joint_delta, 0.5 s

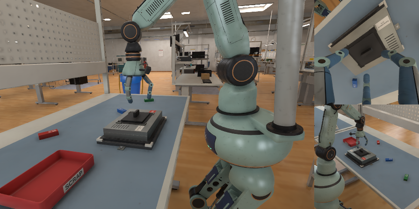R joints -2 7 118 0 48 -12, 385 12 1015, -1 0 -100, 97 25 -1, 85, tips 0 -56 147, 41 24 147, -41 24 147. Torso joints 276. Base. Camera 271 679 1169, 3 -96 -27, -100 -3 -2

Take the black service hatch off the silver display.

R504546502498453759469t500516499i483490497m517490497 B500500500
